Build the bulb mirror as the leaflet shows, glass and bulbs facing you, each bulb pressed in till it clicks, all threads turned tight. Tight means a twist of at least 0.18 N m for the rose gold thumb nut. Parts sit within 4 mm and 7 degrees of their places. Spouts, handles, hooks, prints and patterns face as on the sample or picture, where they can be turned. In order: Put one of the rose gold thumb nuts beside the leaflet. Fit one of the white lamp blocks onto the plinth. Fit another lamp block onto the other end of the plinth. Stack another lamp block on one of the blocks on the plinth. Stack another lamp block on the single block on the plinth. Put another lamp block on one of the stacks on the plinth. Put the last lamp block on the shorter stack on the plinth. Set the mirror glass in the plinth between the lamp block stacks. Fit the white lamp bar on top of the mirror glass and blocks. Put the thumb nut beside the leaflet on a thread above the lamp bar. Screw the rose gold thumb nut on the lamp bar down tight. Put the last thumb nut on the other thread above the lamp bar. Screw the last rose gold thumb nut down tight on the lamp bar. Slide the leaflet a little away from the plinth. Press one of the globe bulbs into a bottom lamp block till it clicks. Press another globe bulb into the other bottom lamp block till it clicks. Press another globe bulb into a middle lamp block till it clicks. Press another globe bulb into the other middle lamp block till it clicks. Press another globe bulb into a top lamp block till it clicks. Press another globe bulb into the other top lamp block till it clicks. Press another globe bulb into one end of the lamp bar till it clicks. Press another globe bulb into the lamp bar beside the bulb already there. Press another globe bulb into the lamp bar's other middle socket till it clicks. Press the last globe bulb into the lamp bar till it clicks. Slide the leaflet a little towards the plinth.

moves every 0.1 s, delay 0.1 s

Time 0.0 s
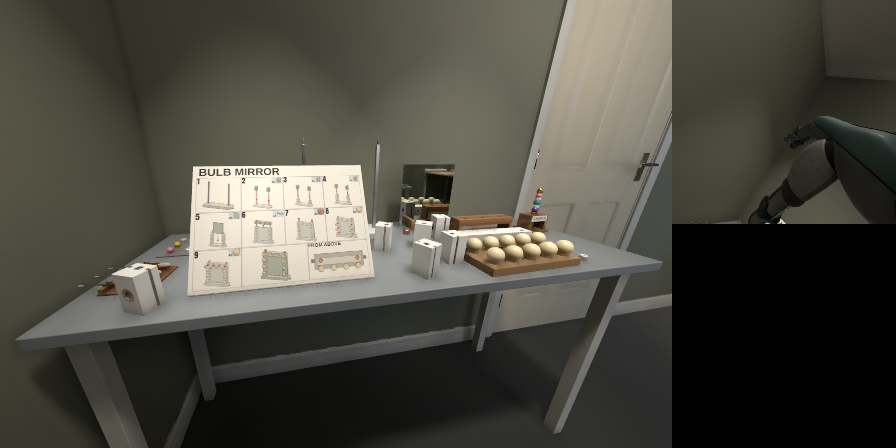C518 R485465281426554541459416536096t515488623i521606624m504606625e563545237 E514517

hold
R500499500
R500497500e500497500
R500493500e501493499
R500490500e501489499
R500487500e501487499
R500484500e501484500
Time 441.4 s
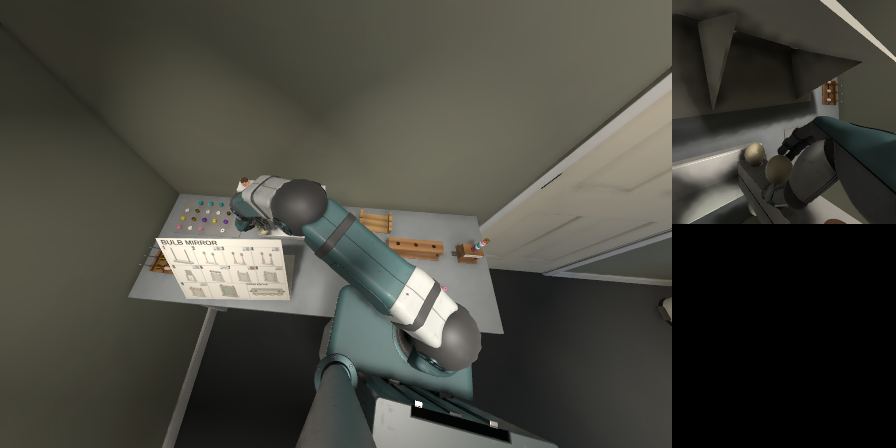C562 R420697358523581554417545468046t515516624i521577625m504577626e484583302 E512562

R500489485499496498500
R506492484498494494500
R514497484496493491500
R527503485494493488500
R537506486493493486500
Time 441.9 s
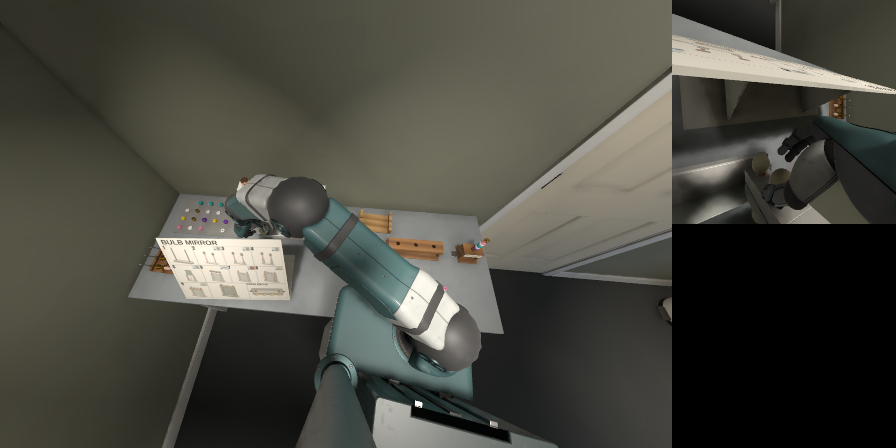C562 R424694350526581553425551458046t515516624i521577625m504577626e484578299 E512562

R544508489493494487500
R546509492492495487500
R546509493492496488500
R546509492492497489500
R546508490491497489500
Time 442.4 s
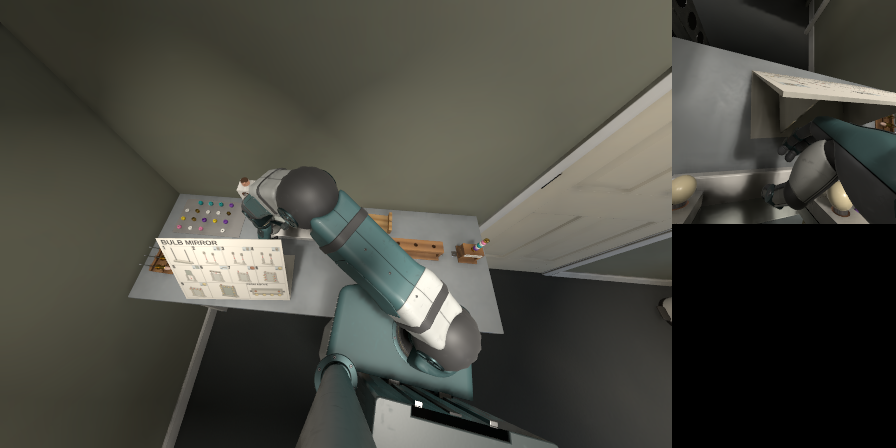C562 R448698344539580545443560444046t515516624i521577625m504577626e488574301 E512562

R545508489491497489500
R544507486490497490500
R543507483490496491500
R543507479490495491500
R543507476489495491500
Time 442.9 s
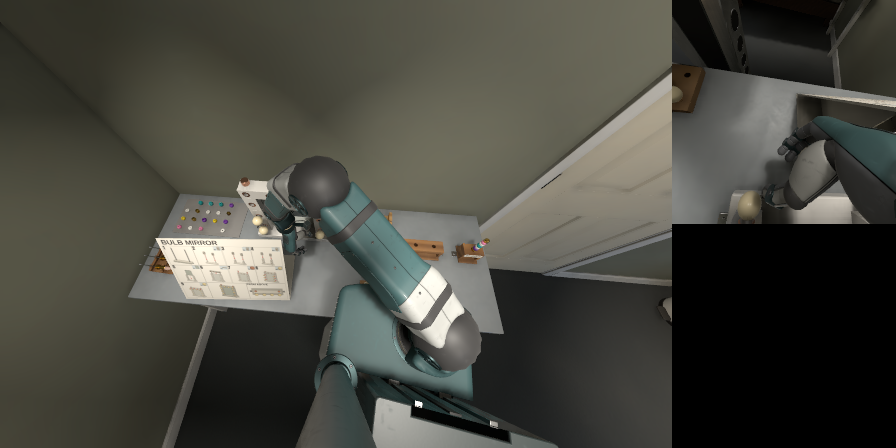C562 R472703336551579535458558430046t515516624i521577625m504577626e492573306 E512562

R543507473488495491500
R543507471487495491500
R544507470486495491500
R543506469486495492500
R543506469485495492500
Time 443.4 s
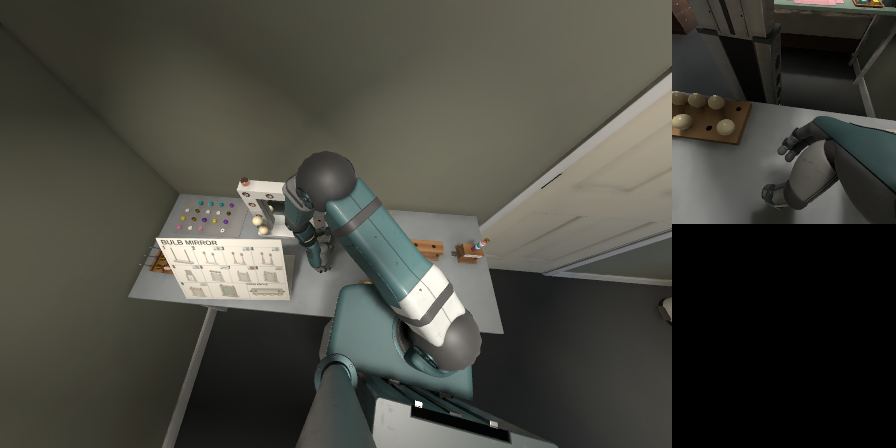C562 R496706321560577522475545414046t515516624i521577625m504577626e495574309 E512562

R543507468484496493500
R543507469484497493500
R542506468484498494500
R542506468484499495500
R542505467483500495500
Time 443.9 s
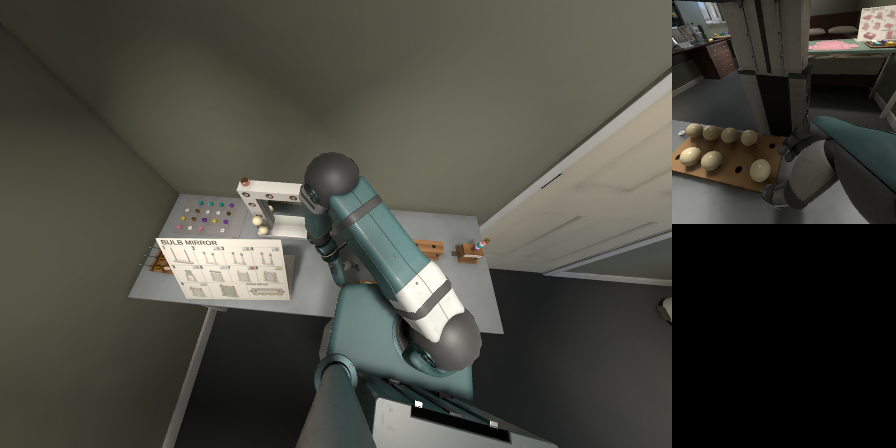C562 R520710303568573504484520403046t515516624i521577625m504577626e497580315 E512562

R541505467482502496500
R539505469483504497500
R533504472486505498500
R525503478489505499500
R516502485492504499500
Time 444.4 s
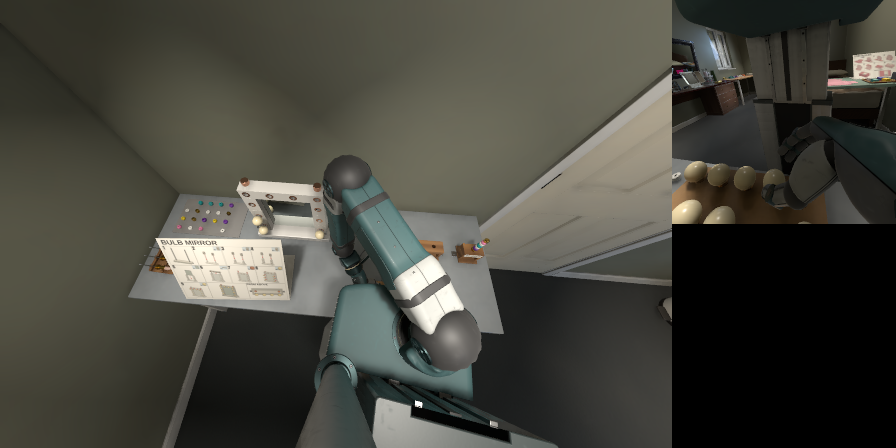C562 R540712286571567480479492402046t515516624i521577625m504577626e504592325 E512562

R509501491495502499500
R504501496498501500500
hold
hold
hold
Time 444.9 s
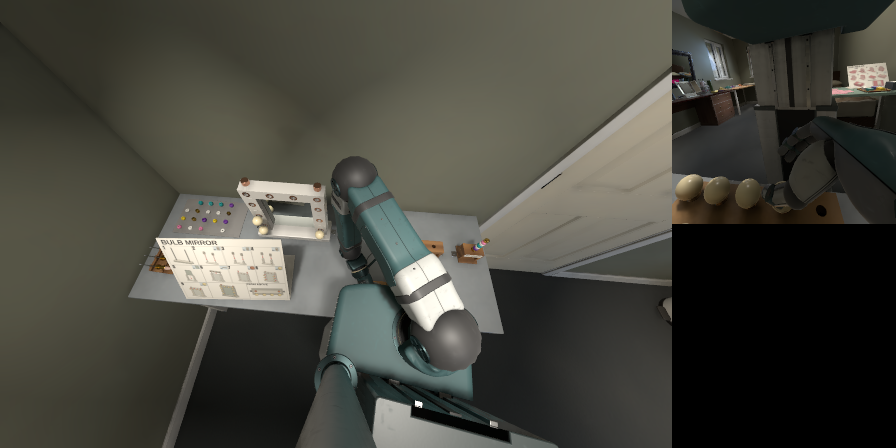C562 R543712282571565473476486404046t515516624i521577625m504577626e509596329 E512562

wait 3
R500504500
R500509500
R500516500
R500521500
R501521500
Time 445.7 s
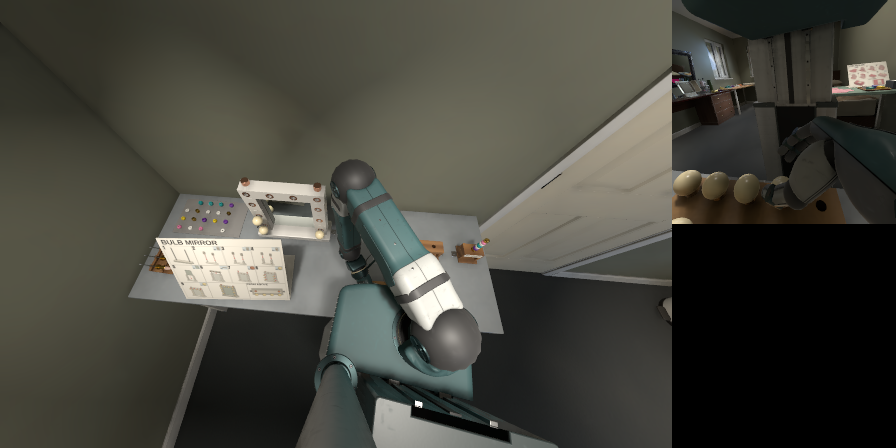C562 R543716283571565473476486404046t515516624i521577625m504577626e508600329 E512562

R500518500
R500514500500500500500
R500510500
hold
hold
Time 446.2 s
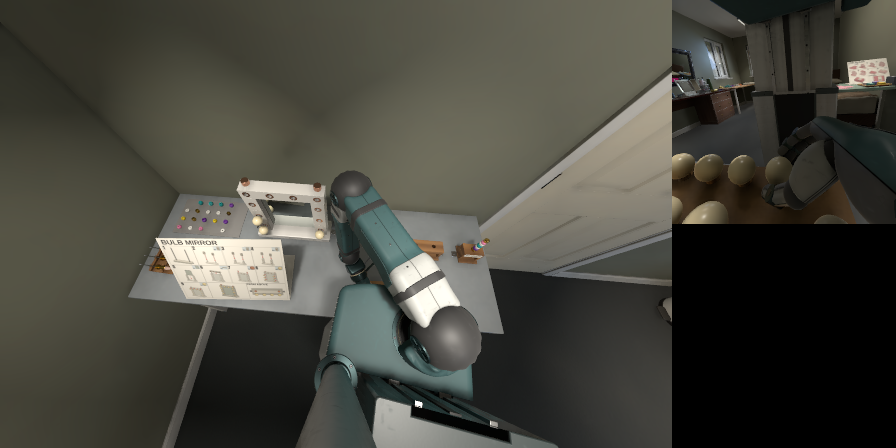C562 R543725282571565473476486404046t515516624i521577625m504577626e508609330 E512562

R500500500
hold
Rt500504501i500495500m500495500
hold
Rt500505500i500495500m500495500
Rt500505500i500495500m500494500
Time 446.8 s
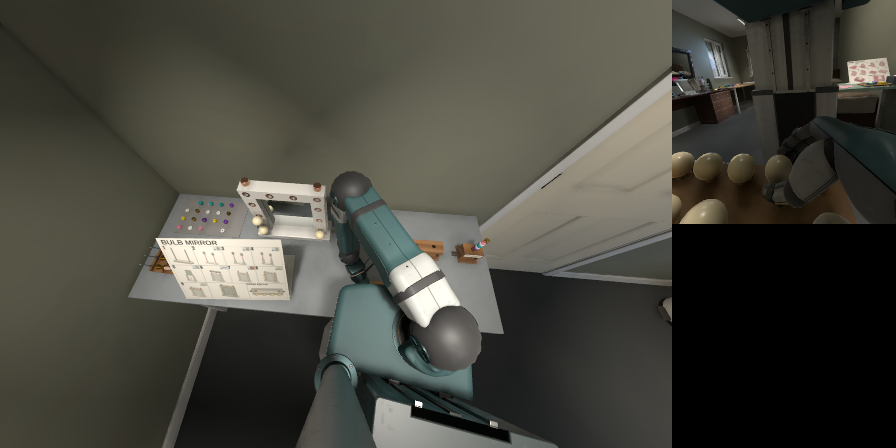C562 R543725282571565473476486404038t515519625i521573625m504573626e508610330 E512562

Rt500505500i500495500m500495500
Rt500499500i500495500m500499500
Rt501507499i499497499m500498499
Rt501514497i499493498m500496498
Rt502518496i499492498m500495498
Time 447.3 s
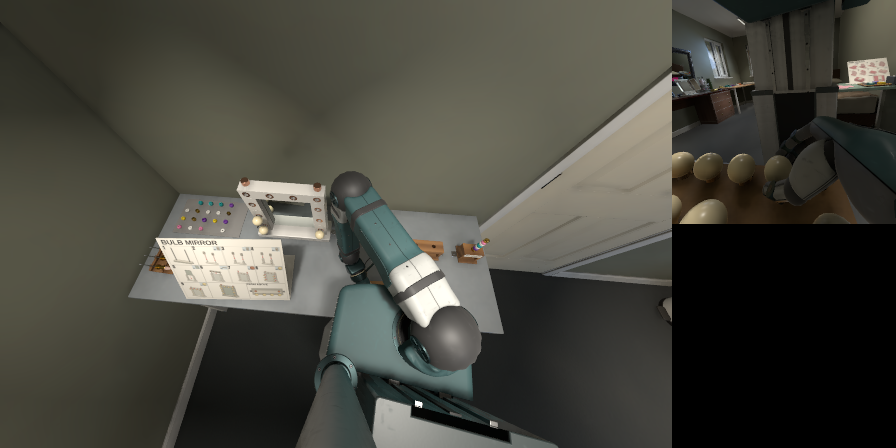C562 R543725282571565473476486404035t515520625i521569626m504570626e508610330 E512562

Rt501513497i500493498m500496498
Rt501514497i500492498m500495499
Ri500491498
hold
hold
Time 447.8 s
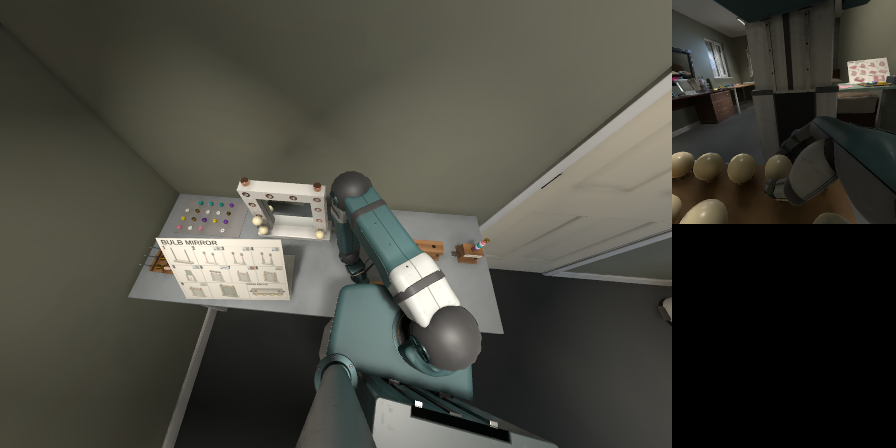C562 R543725282571565473476486404032t515522624i521569625m504570625e508610330 E512562

R500497500
R500493500
R500487500
R501482500
R500479500
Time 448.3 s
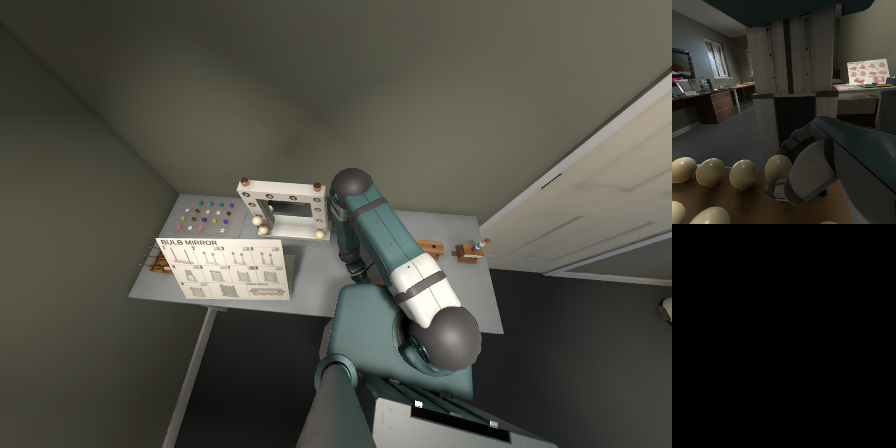C562 R543721283571565473476486404032t515522624i521569625m504569626e508607330 E512562

R500479500
R500484500
R500490500
R501495500
hold
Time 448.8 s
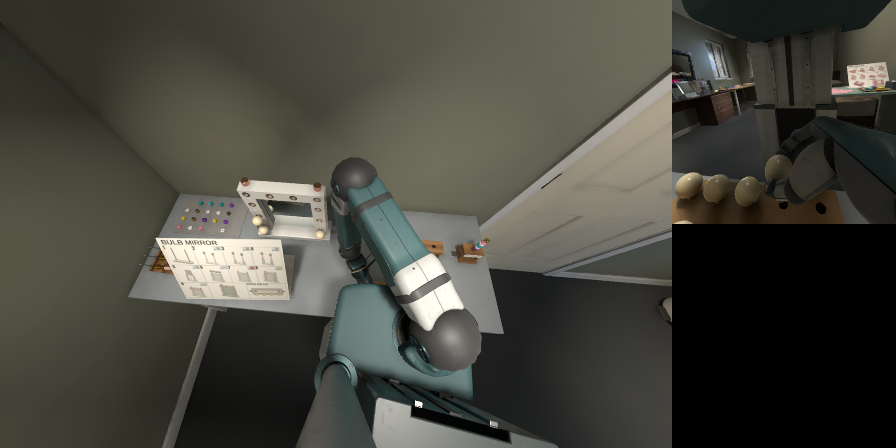C562 R543713283571565473476486404032t515522624i521569625m504569626e508597329 E512562

hold
R500500500
hold
R499499502502500500500
R497498505504501500500t500513497
R495496508507501500500
R492493512511501501500
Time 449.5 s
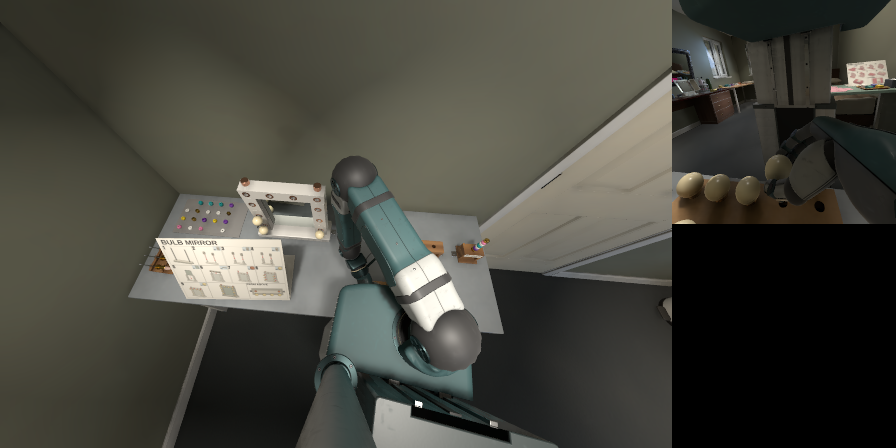C562 R543713284571566474475489404032t515522624i521569625m504569626e509595329 E512562

R488491516514501501500
R485490519517502502500
R484490521518503502500
R483491521518504503500
R482492521518504504500
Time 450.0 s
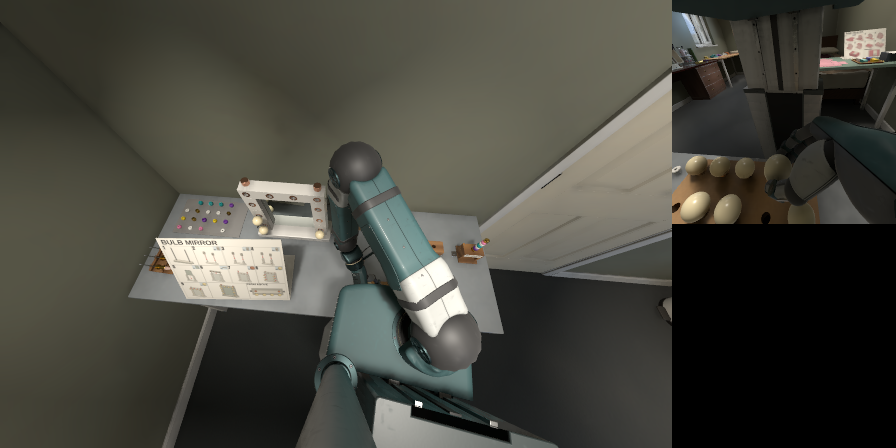C562 R536708293568572491472514405031t514523624i522569625m504568625e508580323 E512562

R482493521518504504500
R481494521518505505500
R480495521518505506500
R480496521517505506500
R479497521517506507500
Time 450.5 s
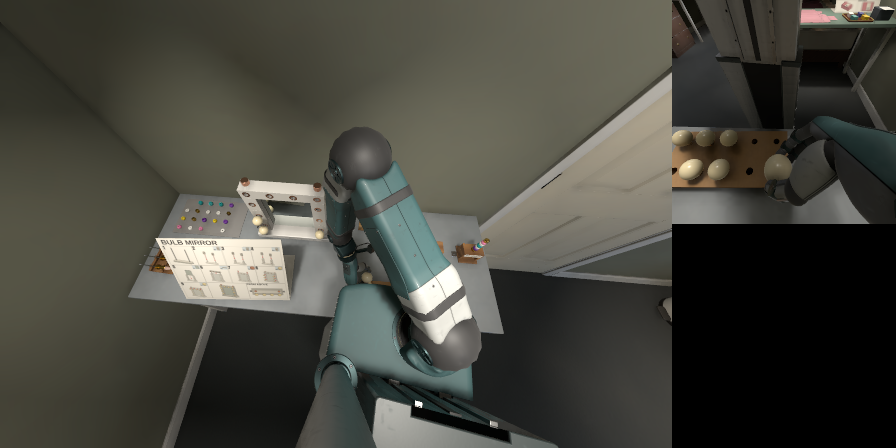C562 R525705305562577511462542418031t514523624i522569625m504568625e508567314 E512562

R479497521517506508500
R479497521516506508500
R479497521515506509500
R479497521515506509500
R478497521515507510500t503515497i499490497m501495498
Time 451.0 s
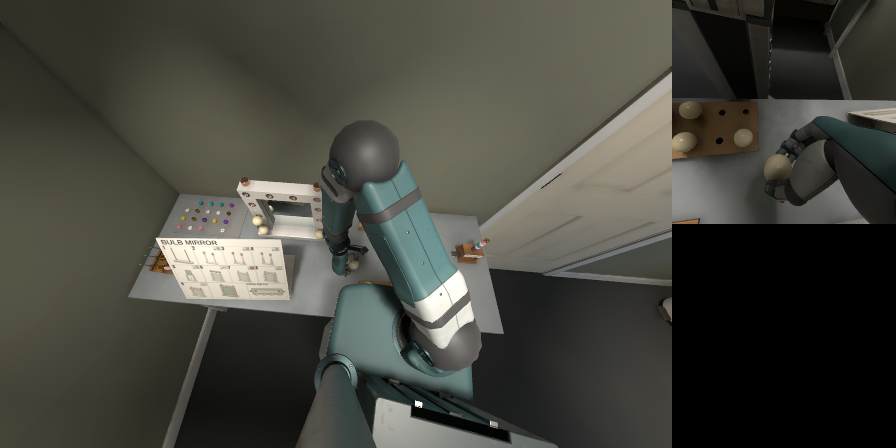C562 R512703318552580530445559440031t514523624i522569625m504568625e509558307 E512562

R478497521515507511500i499489497
R478497521515507511500t503517496
R477497521514507512500t502519495i499488497m500495498
R477496520513507512500
R477496520512507512500
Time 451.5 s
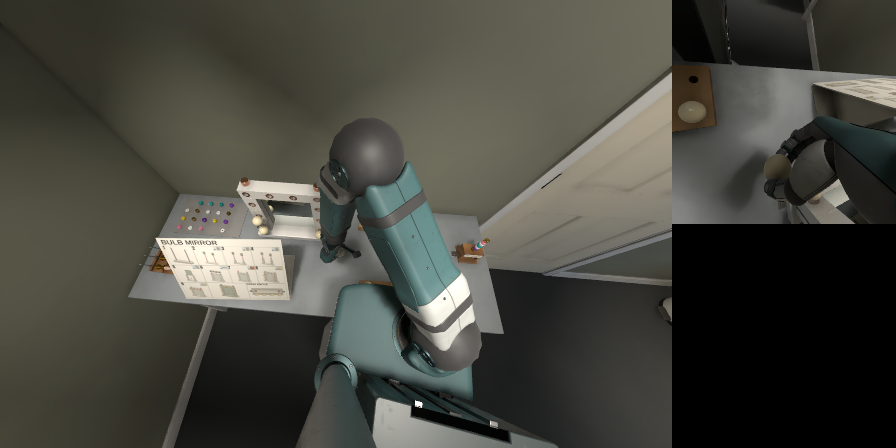C562 R501702329542579543428559463031t515523624i521569625m504568625e509557305 E512562

R477496520512507513500t502518496i499487497
R477496520512507514500
R477496519512507514500
R478496519511506514500
R481496517509505512500
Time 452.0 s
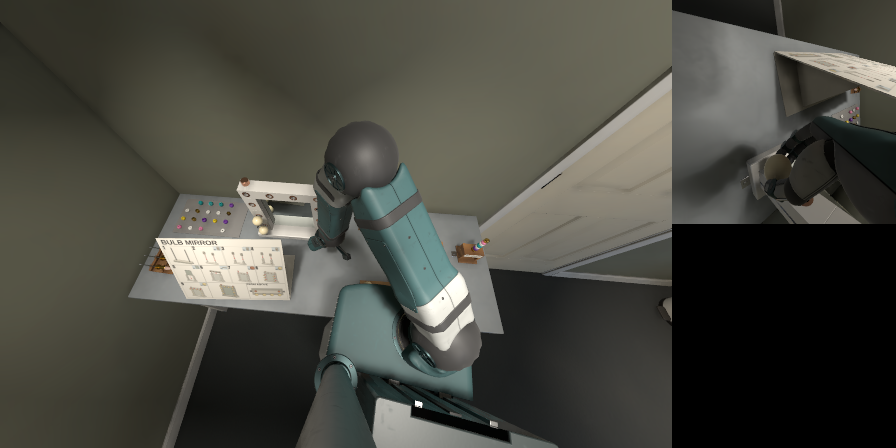C562 R488700341530577556412545486031t515523624i521569625m504568625e507558305 E512562

R485497513507504510500
R489498508505502507500
R493499505503501504500
hold
hold
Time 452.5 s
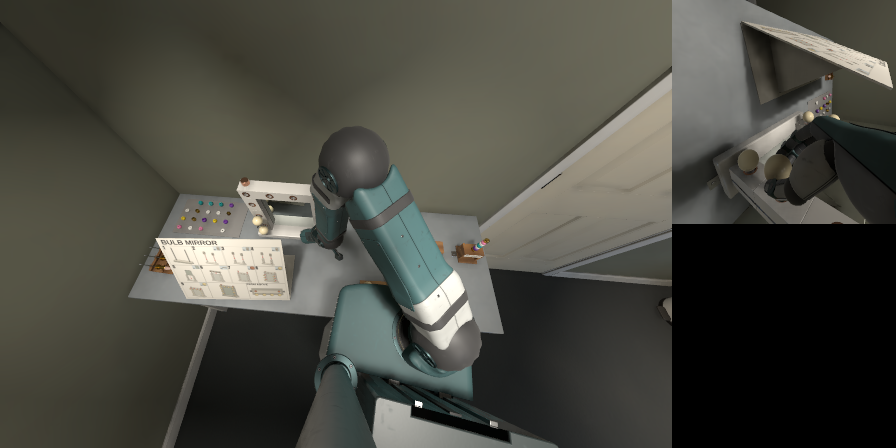C562 R480698347522575563405532496031t515523624i521569625m504568625e505561307 E512562

hold
Rt503527492i499482494m501492498
Rt503531489i499479493m501491497
Rt503532489i499477493m501490497
hold
hold
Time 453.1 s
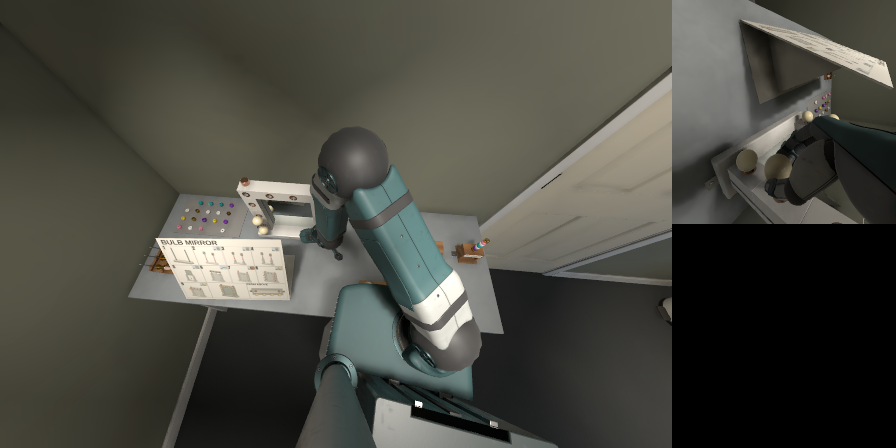C562 R480698347522574563405531496030t515524624i521569625m504568625e505561307 E512562

hold
R500499503
R501499506500501500500
R501499506
R501499506500501500500
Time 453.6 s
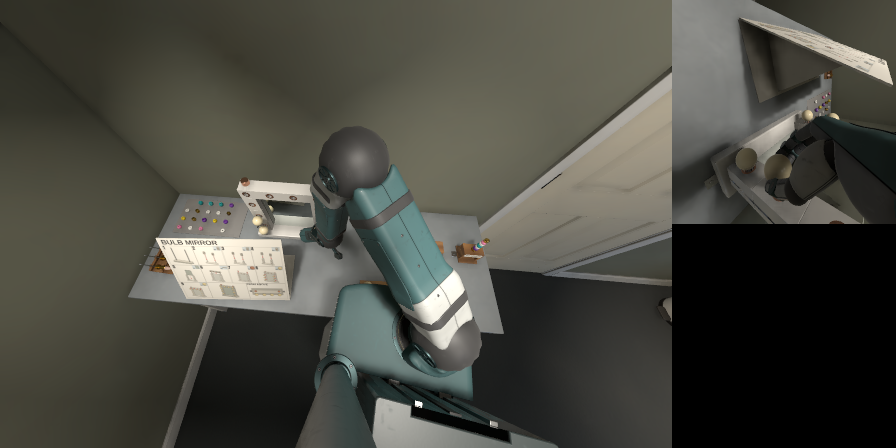C562 R480698349522574563405531497030t514524624i521569626m505568625e505561307 E512562

R501499505
R501500504500501500500
hold
Rt505532489i499477492
hold
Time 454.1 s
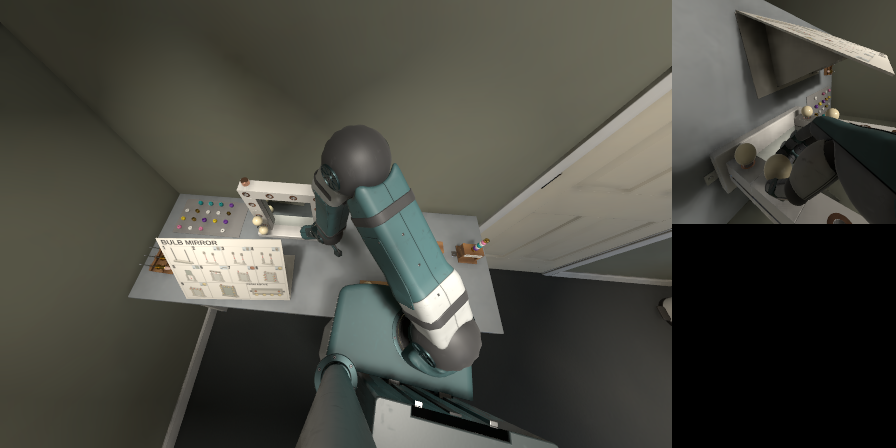C562 R480698351523575562405531498030t514524624i521569626m505568625e506561308 E512562

hold
R501500502
R501500505500501500500
R501500507
R501500508500502500500
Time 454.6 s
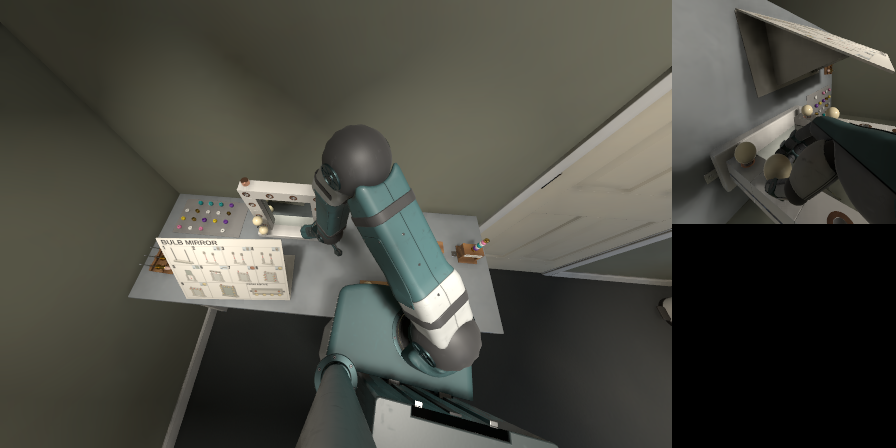C562 R481698352524574562405531499030t514524624i523569626m505568625e506561308 E512562

R501500508
R501500507
hold
hold
R501501503
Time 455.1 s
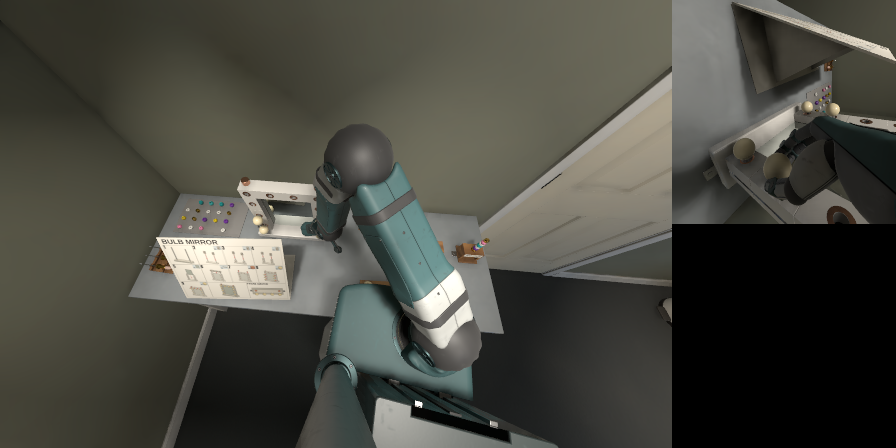C562 R481698354525575562405532500029t515524624i523569626m505568625e507561309 E512562

R501500500
R500500498
R500500497500500500500
R501500497t506532489m500490497
R500500497500500500500
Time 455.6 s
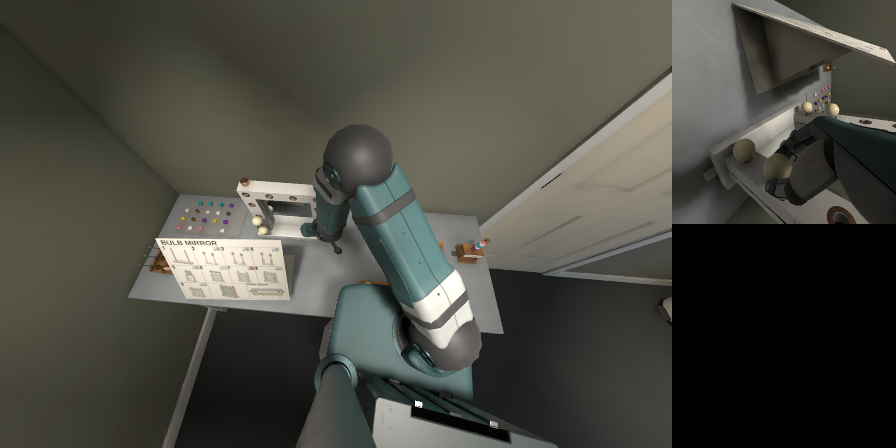C562 R481698353524575562405531500029t514524624i523569626m504568625e507561308 E512562

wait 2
R500500498t505525492i498482494m500493497
R500500499t502509498i499494498m500497499
R500500500t500499500i500501500m500501500
Rt500497500i500503500m500503500
R501500500t500496500i500505500m500505500
Rt501493500i500509500m500510500
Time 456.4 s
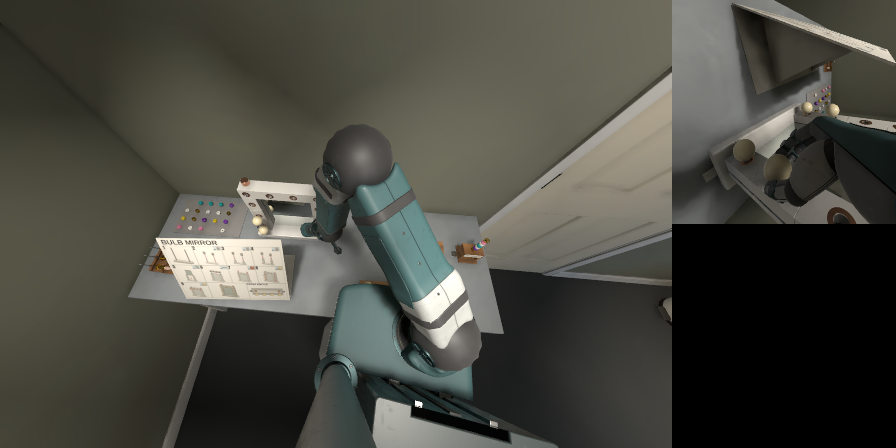C562 R481698353524575562405531500034t514521624i523570626m504569625e507561308 E512562

Rt501495500i499506500m500507500
R500500501t501497500i499503500
Rt501500500
hold
Rt500501500
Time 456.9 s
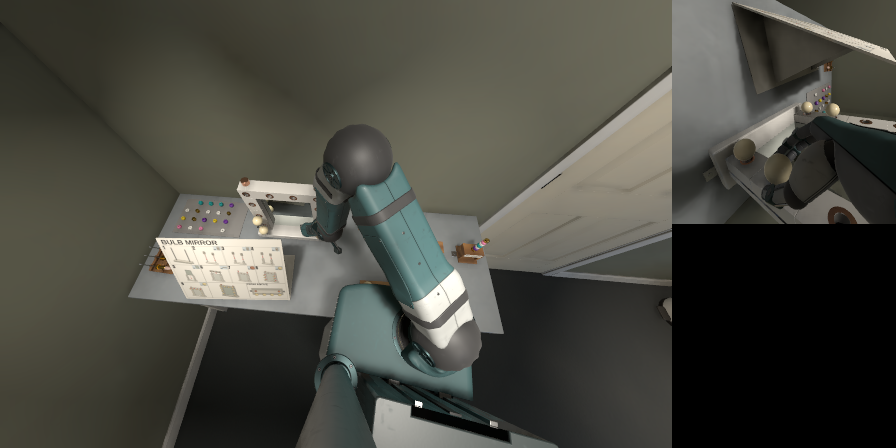C562 R481698353524575562405531500046t515516624i522577626m504577625e507561309 E512562

Rt500501500
R500499499
R499496496500499500500
R498494492500498500500
R498492489500497499500
R498490487499497498500
R500492486496496495500
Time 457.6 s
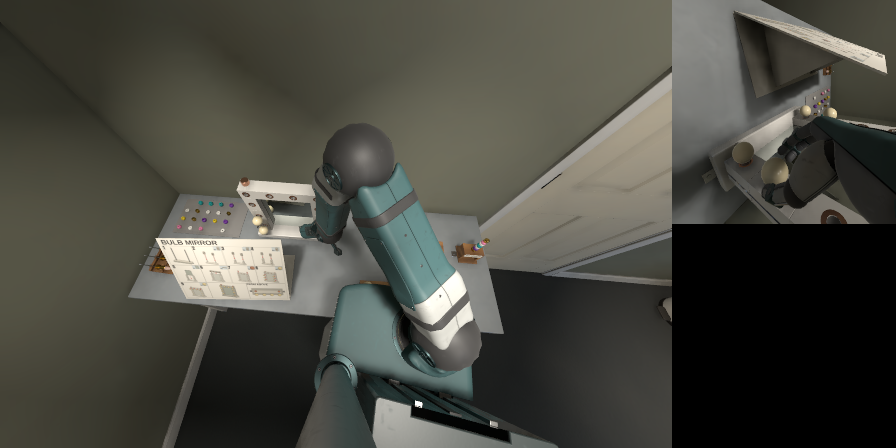C562 R480696351523574563405532497046t515517624i522577626m504577625e507559306 E512562

R502496487493495491500
R506499486491494488500
R511500485490493487500
R516501484489494486500
R519503484488494486500
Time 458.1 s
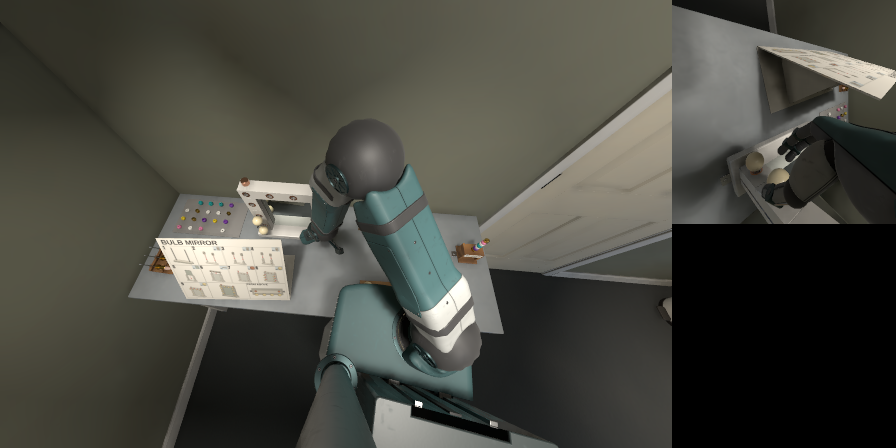C562 R483694343530578556413546483046t515517624i522577626m504577625e508554301 E512562

R521505485487495486500
R524506486486496487500
R526506486486496487500
R527506486486496488500
R528507486485497488500
